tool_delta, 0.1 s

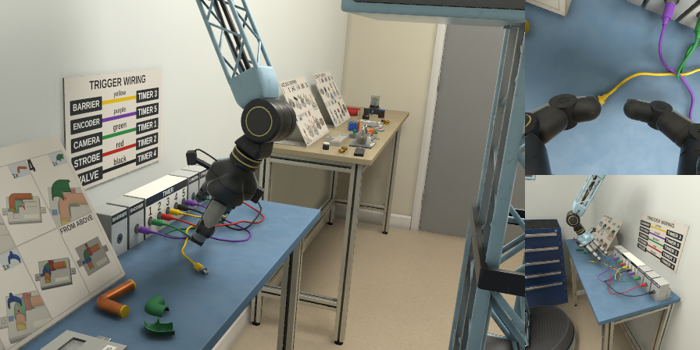R -103 412 1089, -45 88 15, 8 -13 99, 23, tips 0 -24 158, 30 122 159, 0 22 160, -30 123 158. Camera 1350, 2 25 97, 100 -6 0

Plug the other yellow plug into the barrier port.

R501505501513504475500t500500500i500503497m500501500r500502499
